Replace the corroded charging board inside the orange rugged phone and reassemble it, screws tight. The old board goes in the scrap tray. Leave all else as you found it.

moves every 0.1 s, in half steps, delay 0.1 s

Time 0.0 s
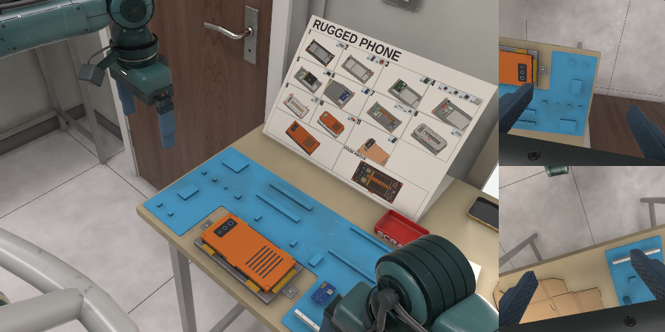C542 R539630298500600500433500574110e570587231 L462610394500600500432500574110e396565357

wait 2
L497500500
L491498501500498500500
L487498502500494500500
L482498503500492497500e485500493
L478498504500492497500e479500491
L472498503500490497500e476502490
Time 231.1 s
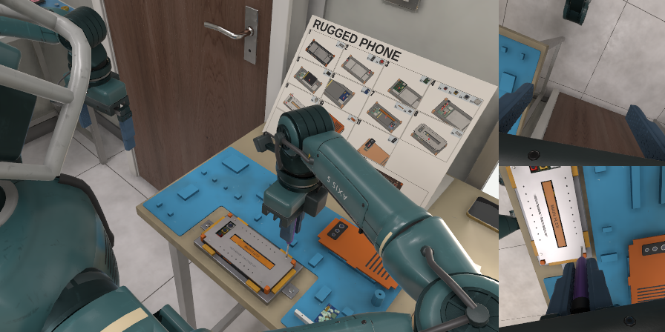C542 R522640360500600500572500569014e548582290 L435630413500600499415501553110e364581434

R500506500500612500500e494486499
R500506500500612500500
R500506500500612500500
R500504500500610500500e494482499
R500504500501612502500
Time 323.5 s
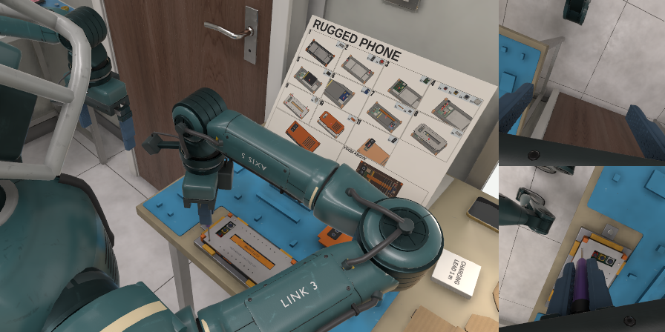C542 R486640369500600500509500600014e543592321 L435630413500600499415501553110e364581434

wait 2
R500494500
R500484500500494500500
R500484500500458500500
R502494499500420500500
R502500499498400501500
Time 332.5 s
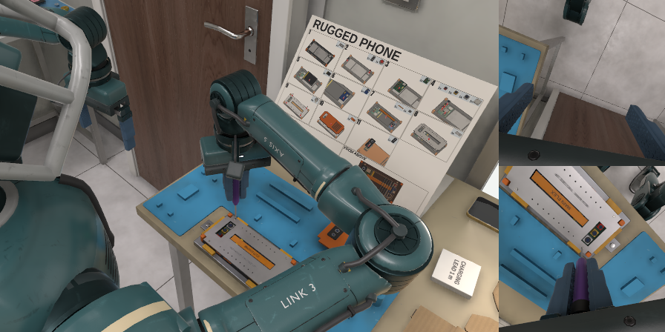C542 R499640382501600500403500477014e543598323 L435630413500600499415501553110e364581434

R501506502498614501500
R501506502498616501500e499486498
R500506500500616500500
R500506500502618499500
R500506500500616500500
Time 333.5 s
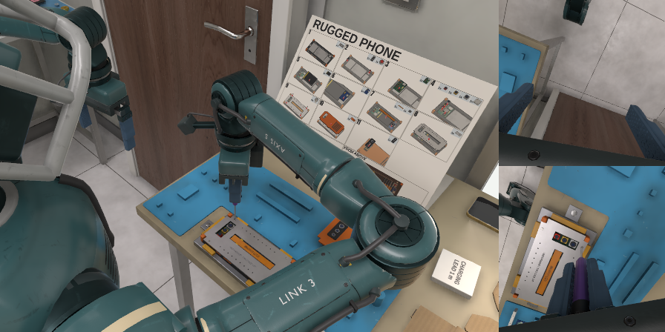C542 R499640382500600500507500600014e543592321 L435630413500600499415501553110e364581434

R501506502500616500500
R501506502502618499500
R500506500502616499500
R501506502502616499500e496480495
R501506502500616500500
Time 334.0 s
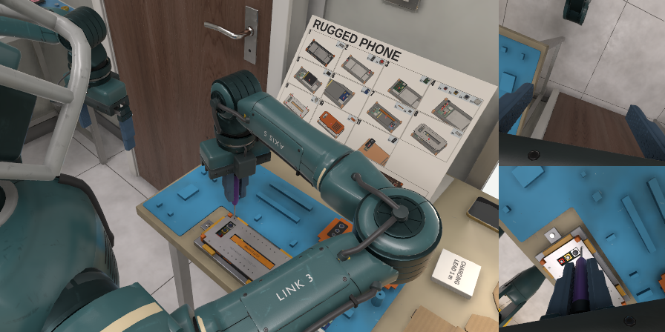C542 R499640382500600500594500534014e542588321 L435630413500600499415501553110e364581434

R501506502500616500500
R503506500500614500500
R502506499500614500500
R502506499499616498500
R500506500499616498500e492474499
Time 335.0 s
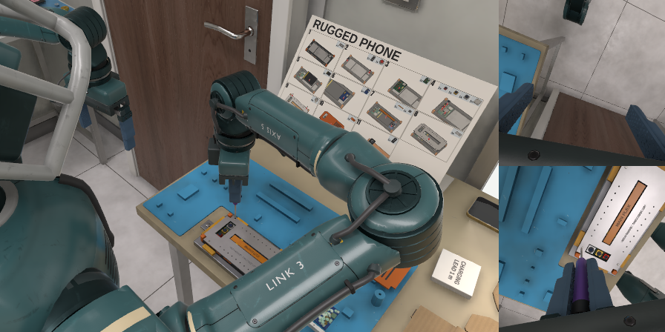C542 R499640382500600500495500400014e539578319 L435630413500600499415501553110e364581434

R500486500500494500500
R500486500500442500500
R500494500499410498500
R500498500499396498500
R500500500500392500500
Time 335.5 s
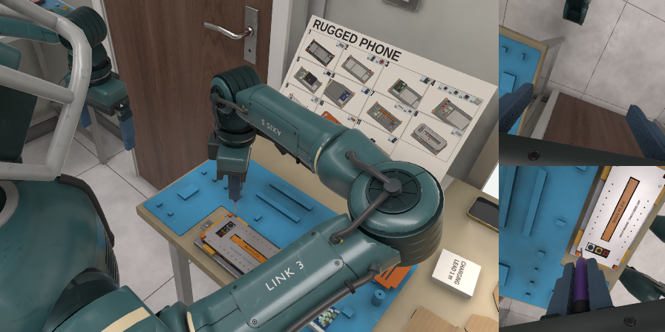C542 R499638382500600500496500400014e539578319 L435630413500600498415501553110e364581434

R500500500500392500500
R500500500500392500500e504514502
R500500500500394500500
R500500500500394500500
R500500500500394500500
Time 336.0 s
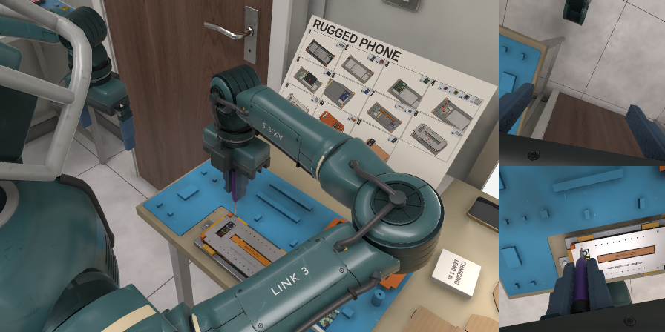C542 R499638382500600500581500441014e541583320 L435630413500600498415501553110e364581434

R500500500500394500500
R500500500500394500500
R500500500500392500500
R500500500500392500500e501510504
R500502500500394500500
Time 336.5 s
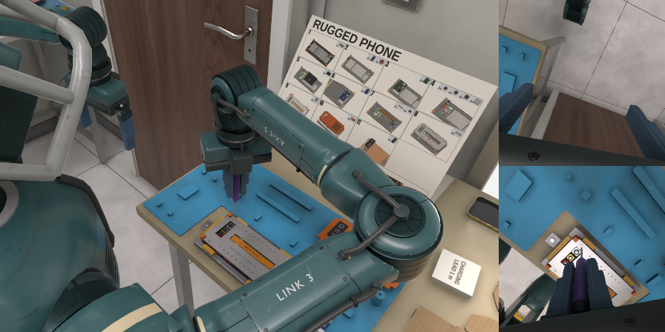C542 R499638382500600500594500535014e542588321 L435630413500600498415501553110e364581434

R500500500500394500500
R500500500500394500500
R500500500499394498500
R498502501500394500500
R498502501500394500500
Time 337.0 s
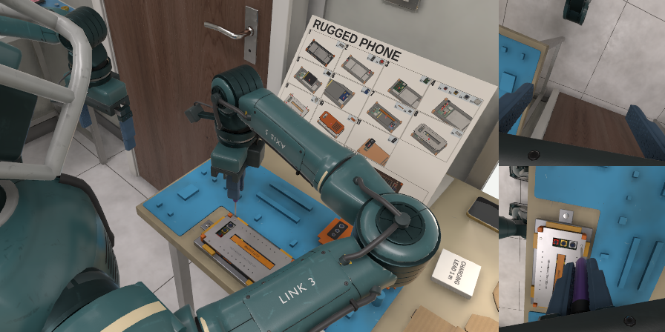C542 R499638382500600500524500597014e543592322 L435630413500600498415501553110e364581434

R500502500500400500500e500508503
R500502500500436500500
R500500500500474500500
hold
hold
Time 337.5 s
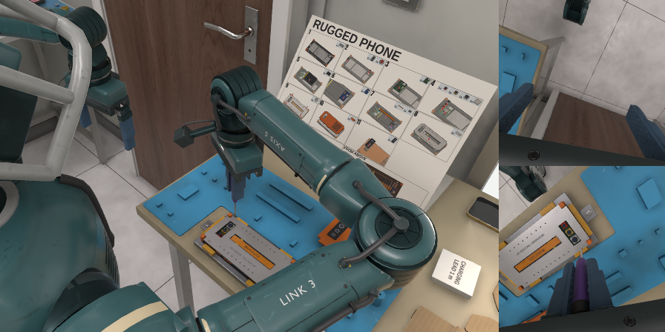C542 R499638382500600500458500591014e543594322 L435630413500600498415501553110e364581434

R500508500500504500500
R500514500500506500500
R500514500
R500508500500510500500
R502504499500546500500
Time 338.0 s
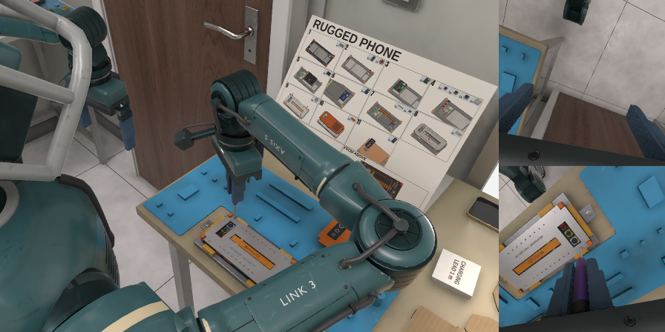C542 R499640382500600500461500592014e543595322 L435630413500600498415501553110e364581434

R502504499500586500500
R502504499500606500500
R500504500500612500500
R500504500500610500500
R500504500500610500500e498482497
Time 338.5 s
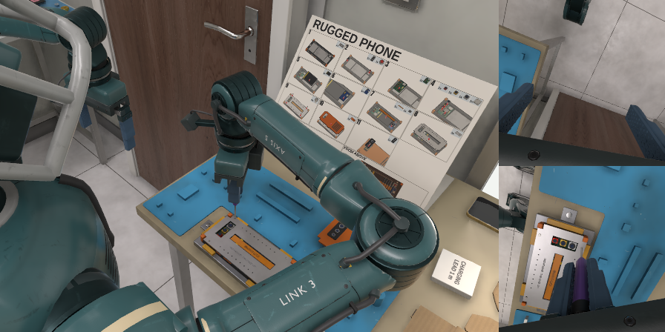C542 R499641382500600500531500595014e543593322 L435630413500600499415501553110e364581434

R500504500500610500500
R500504500500612500500
R500504500498612501500
R500504500500612500500
R500504500500612500500
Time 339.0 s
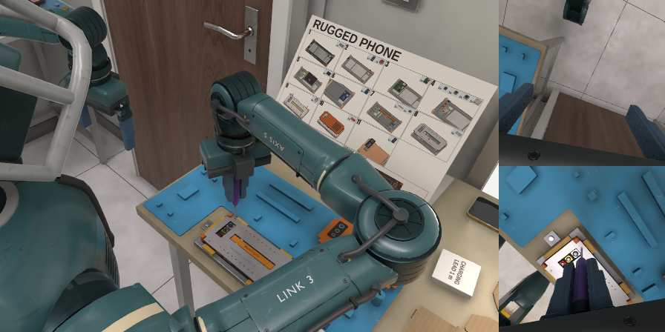C542 R499641382500600500597500526014e542589321 L435630413500600498415501553110e364581434

R500504500500612500500e496480498
R500504500500612500500
R500504500500612500500
R500504500500612500500
R500504500500612500500
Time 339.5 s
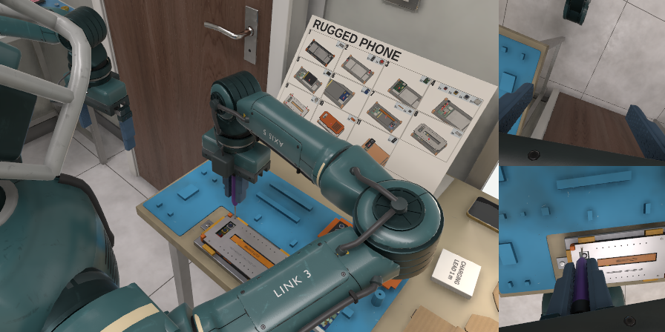C542 R499641382500600500574500432014e541585320 L435630413500600499415501553110e364581434

R500504500500612500500
R500504500500610500500
R500504500500610500500e492478499
R500502500500602500500
R500492500500552500500
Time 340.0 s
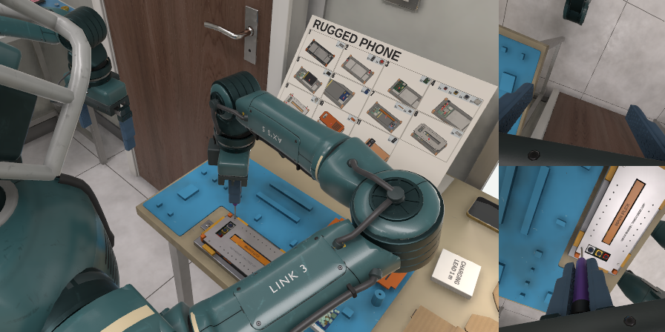C542 R499641382500600500483500402014e540580319 L435630413500600498415501553110e364581434

R500482500498490501500
R500484500498436501500
R500494500500404500500
R503500500502390499500
R500500500500386500500
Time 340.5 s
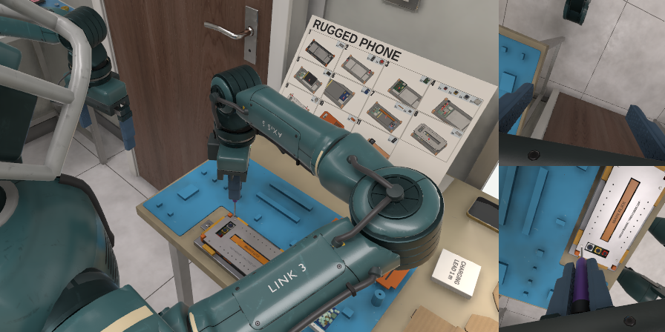C542 R499638382500600499489499401014e540580319 L435630413500600498415501553110e364581434

R500500500500386500500e504514502
R500500500500386500500
R500500500500386500500
R500500500500386500500
R500500500500386500500
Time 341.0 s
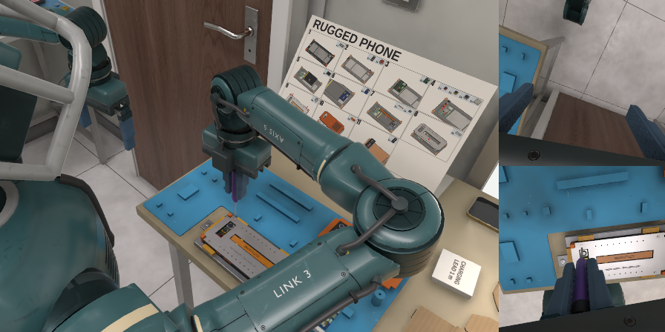C542 R499638382500600499586500449014e541585320 L435630413500600498415501553110e364581434

R500500500500386500500
R500500500500386500500
R500500500500386500500e501512504
R498500501500388500500
R500500500500386500500
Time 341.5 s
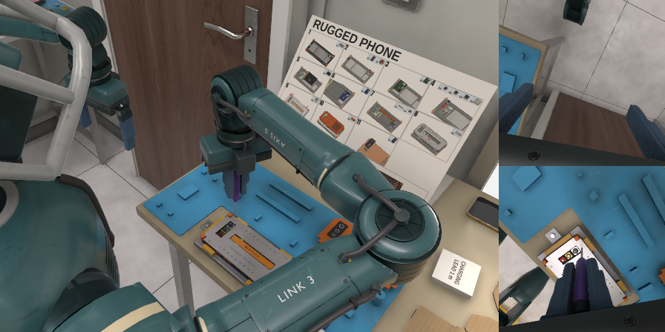C542 R499638382500600500592500539014e542590321 L435630413500600498415501553110e364581434

R500500500500384500500
R500500500500386500500
R500500500500386500500
R500500500500386500500e500508503
R500502500500386500500
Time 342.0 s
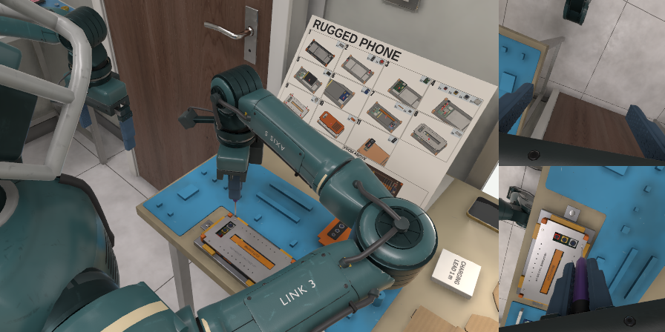C542 R499638382500600500502500600014e543594322 L435630413500600498415501553110e364581434

R500502500500384500500
R500502500500386500500
R500502500499394498500
R498500501499432498500
R498500501500474500500
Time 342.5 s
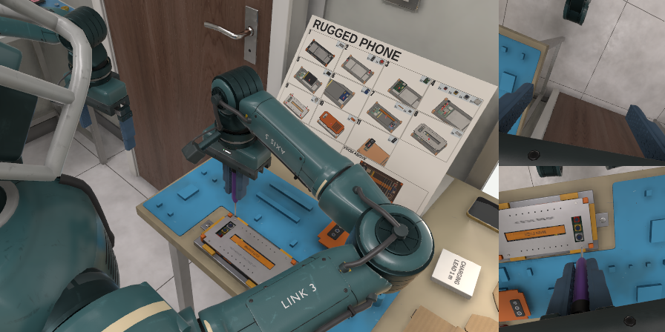C542 R499639382500600500416500554014e543597323 L435630413500600498415501553110e364581434

R500500500
hold
hold
hold
R500506500500496500500
R499512498500490500500
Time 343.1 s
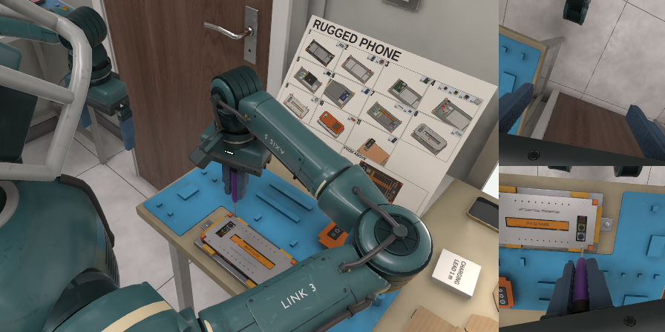C542 R499638382500600500410500544014e543598323 L435630413500600498415501553110e364581434

R499514498
R500510500500504500500
R503506500500546500500
R503506500500588500500e500490497
R503506500500610500500
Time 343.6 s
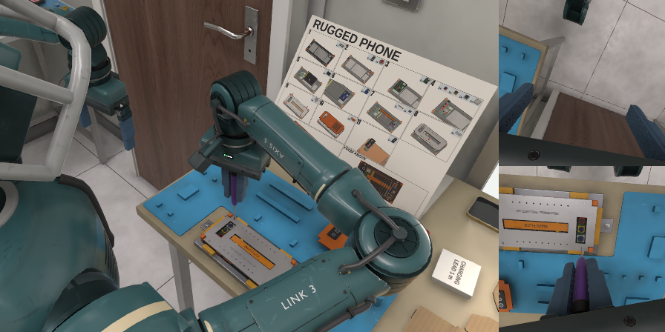C542 R499640382500600500414500551014e543599323 L435630413500600499415501553110e364581434

R500506500500616500500
R500506500500616500500
R500506500500616500500
R502506499498616501500
R502506499498616501500e499484496
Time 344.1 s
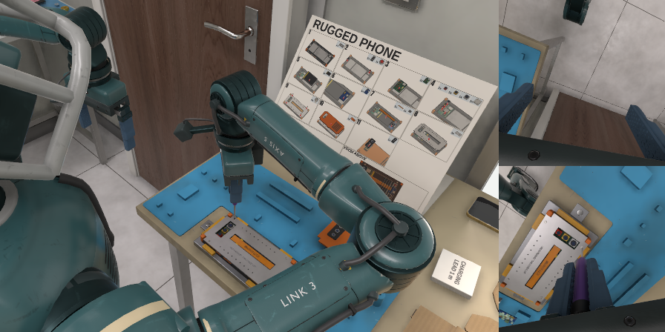C542 R499640382500600500498500600014e543596322 L435630413500600498415501553110e364581434

R502506499500614500500
R500506500500616500500
R500506500500616500500
R500506500498616501500
R500506500500616500500
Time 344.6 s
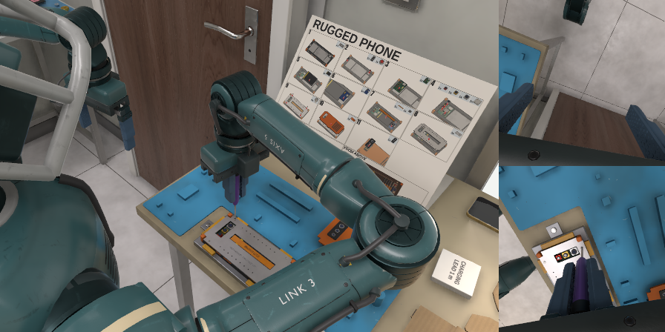C542 R499640382500600500585500552014e543592321 L435630413500600499415501553110e364581434

R500506500500616500500
R500506500500614500500
R500506500498614501500e498482497
R500506500498614501500
R500506500500616500500
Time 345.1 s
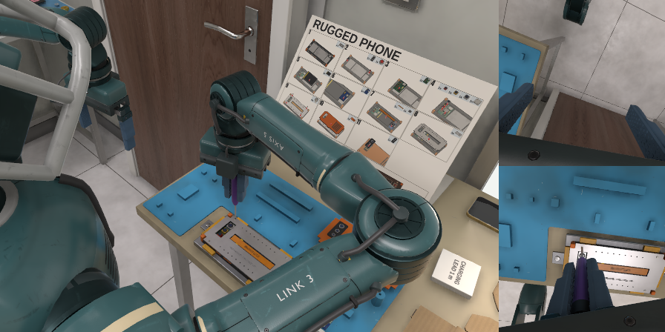C542 R499640382500600500588500453014e542588321 L435630413500600499415501553110e364581434

R500506500500616500500
R500506500500616500500
R500506500500616500500
R500504500500606500500
R500496500498552501500
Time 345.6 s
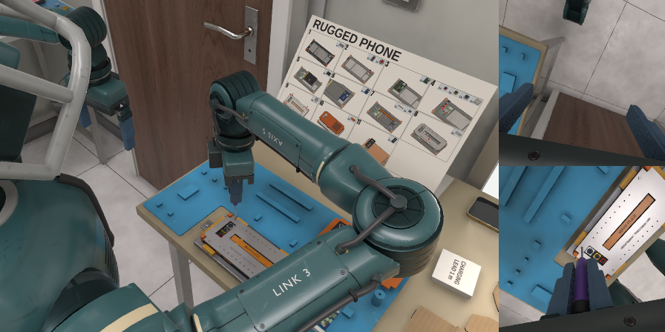C542 R499640382500600500503500400014e541584320 L435630413500600499415501553110e364581434

R500486500498492501500
R500484500500438500500
R500492500500404500500e503506498
R502500499500390500500
R500500500500388500500
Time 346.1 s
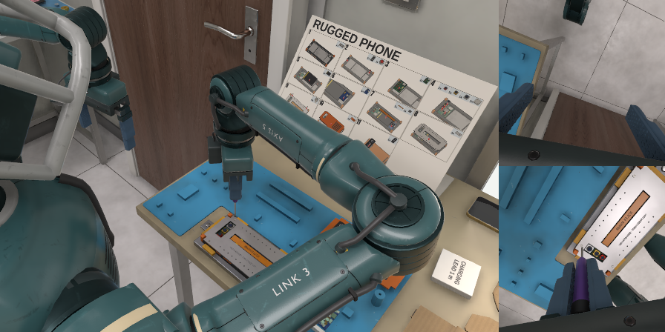C542 R499638382500600499520499402014e541584320 L435630413500600498415501553110e364581434

R500500500500388500500
R500500500500386500500
R500500500500384500500
R500500500500388500500
R500500500500386500500
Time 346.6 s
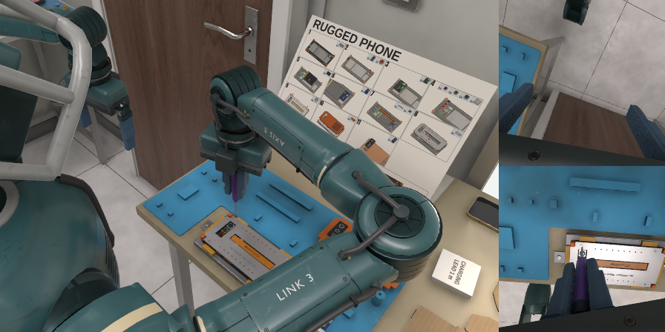C542 R499638382500600500594500467014e542589321 L435630413500600499415501553110e364581434

R500500500500386500500
R500500500500386500500e501510502
R500500500500386500500
R500500500500386500500
R500500500500384500500
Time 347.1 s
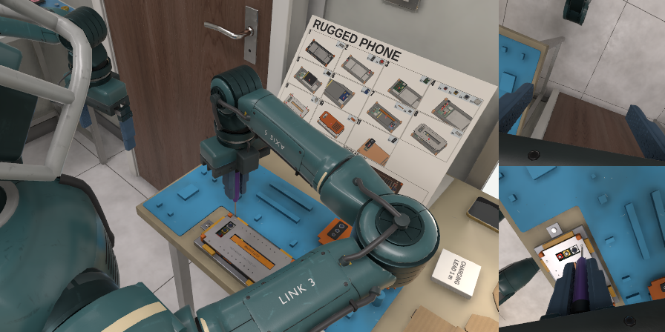C542 R499638382500600500577500564014e543592322 L435630413500600498415501553110e364581434

R500500500500386500500
R500500500500386500500
R500500500500384500500
R500500500500386500500e500506503
R500502500499386498500
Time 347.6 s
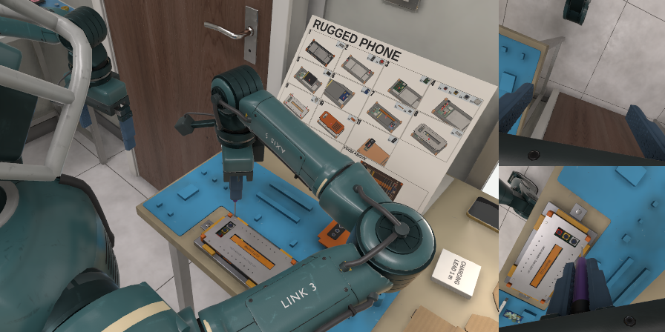C542 R499638382500600500482500598014e543597323 L435630413500600498415501553110e364581434

R500502500499386498500e498502504
R498502501500384500500e499488498
R500500500500392500500
R500500500500432500500
hold
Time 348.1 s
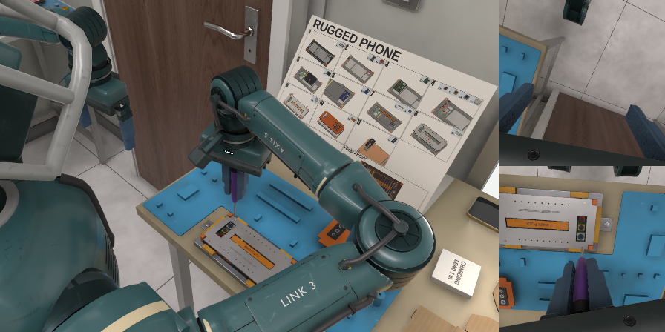C542 R499638382500600500407500536014e543596323 L435630413500600498415501553110e364581434

R500500500500496500500
hold
R500500500
R501506502
R501512502500502500500
R501514502
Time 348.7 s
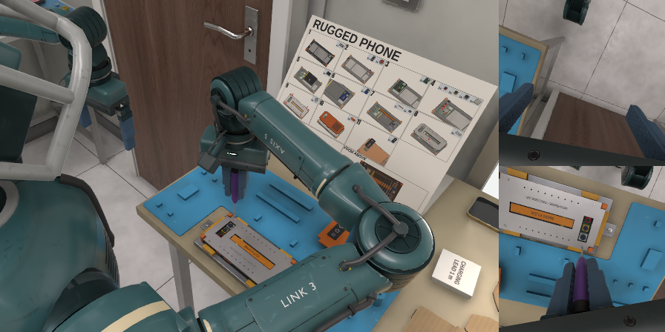C542 R499639382500600500403500525014e543597323 L435630413500600498415501553110e364581434

R500510500500508500500
R500504500500546500500
R500504500500586500500e499488498
R500504500500608500500
R500504500500612500500
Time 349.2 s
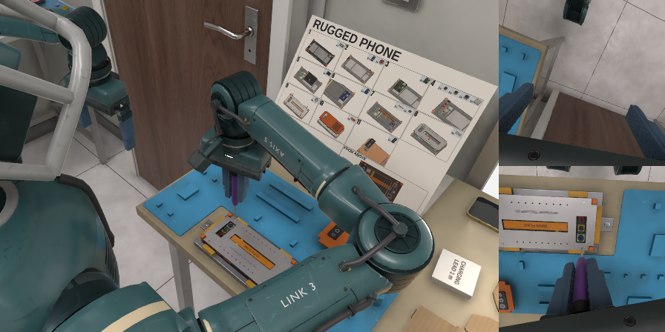C542 R499641382500600500416500554014e543596323 L435630413500600499415501553110e364581434

R500504500501614502500
R500504500501614502500
R499504498500614500500
R499504498500614500500e498480497
R500504500500614500500
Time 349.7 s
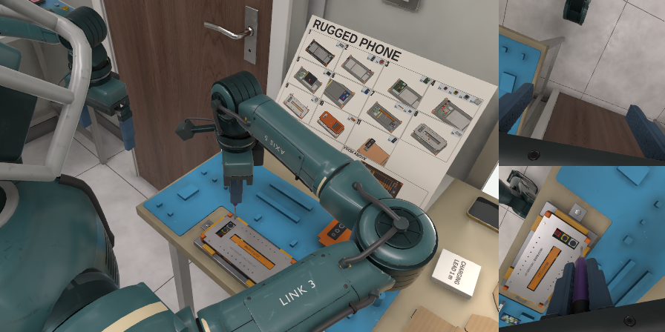C542 R499641382500600500503500600014e543594322 L435630413500600499415501553110e364581434

R500504500501612502500
R500504500500614500500
R500504500500614500500
R500504500500614500500
R500504500500614500500
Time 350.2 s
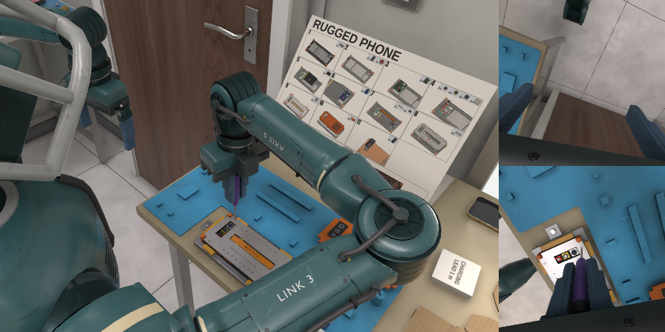C542 R499641382500600500587500549014e542589321 L435630413500600499415501553110e364581434

R500504500500614500500
R500504500500614500500e496480495
R500504500500612500500
R500504500500614500500
R500504500500614500500
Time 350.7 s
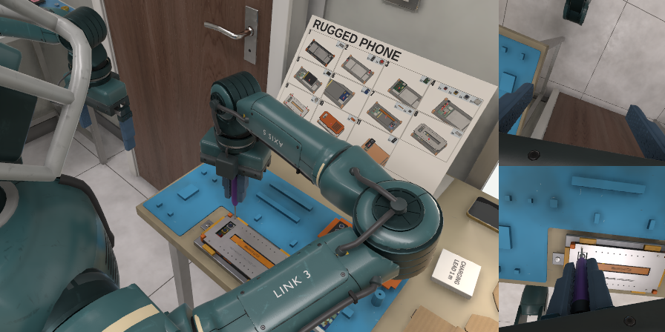C542 R499641382500600500587500451014e541585320 L435630413500600498415501553110e364581434

R500504500500612500500
R500504500500612500500
R500504500500612500500e493476498
R500504500500614500500
R500502500500602500500
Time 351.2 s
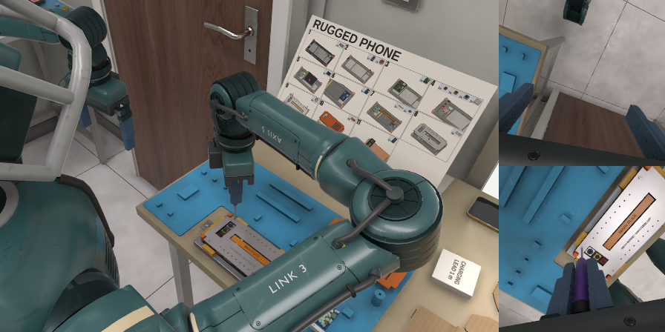C542 R499641382500600500503500400014e540580320 L435630413500600499415501553110e364581434

R500492500500552500500
R500482500500492500500
R500484500500438500500
R500494500500404500500
R500500500500390500500
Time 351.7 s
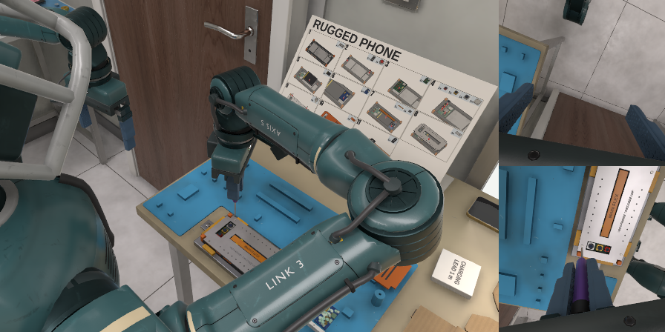C542 R499638382500600500480500402014e539578319 L435630413500600498415501553110e364581434

R500500500500386500500
R500500500500386500500
R500500500500386500500e502514503
R500500500500386500500
R500500500500386500500
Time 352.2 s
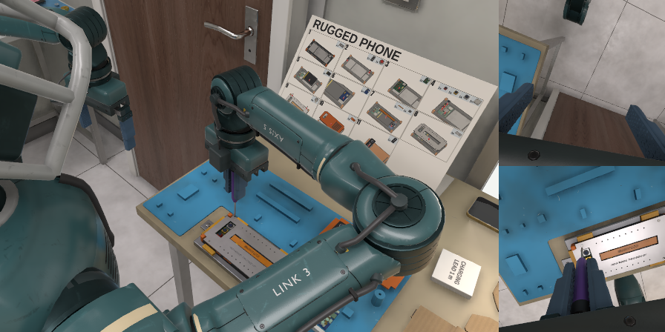C542 R499638382500600500573500432014e541583320 L435630413500600498415501553110e364581434

R502500499500386500500
R500500500500386500500
R500500500500384500500
R501500502500386500500
R500500500500386500500e503510500
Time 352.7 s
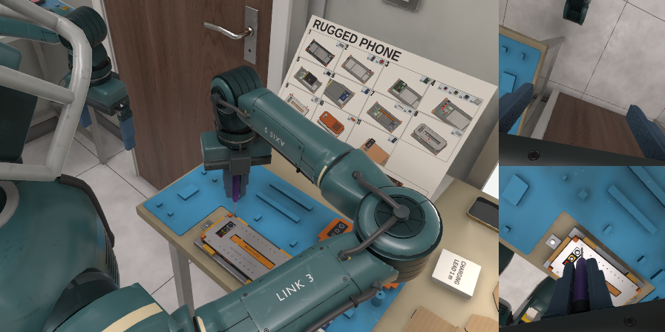C542 R499638382499600500598501518014e542589321 L435630413500600499415501553110e364581434

R500500500500386500500
R500500500500384500500
R500500500500384500500
R500500500500386500500
R500500500500386500500
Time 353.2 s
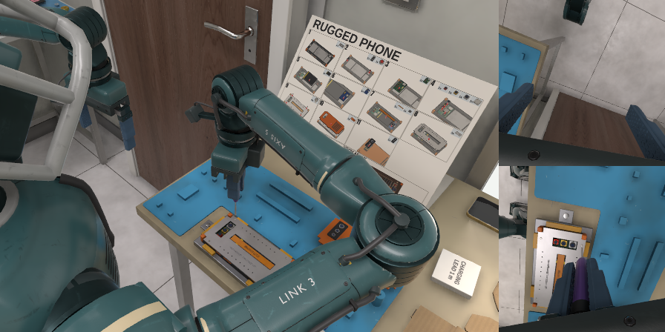C542 R499638382499600500523501597014e543592322 L435630413500600498415501553110e364581434

R500500500500384500500
R500502500500386500500e500508503
R500502500500384500500
R500502500500394500500
R500502500500432500500
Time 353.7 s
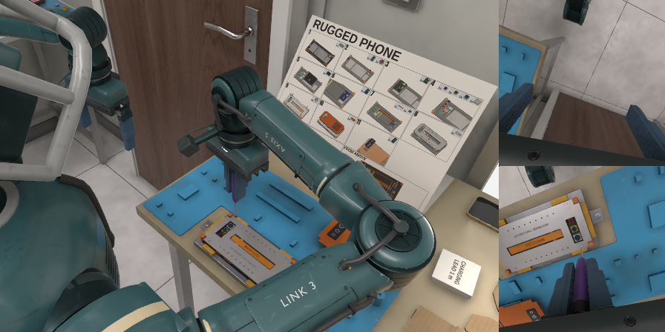C542 R499638382500600499435500576014e543596323 L435630413500600498415501553110e364581434

R500500500500474500500
hold
hold
R500506500500488500500
R498514501500480500500
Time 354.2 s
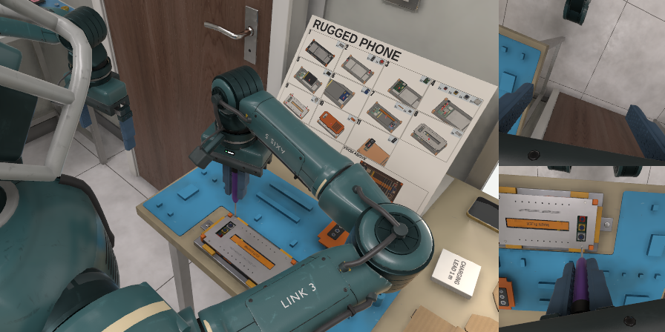C542 R499639382499600499410500544014e543597323 L435630413500600498415501553110e364581434

R497514500500486500500
R499510498500502500500
R500506500500544500500
R500506500500586500500
R500504500500606500500
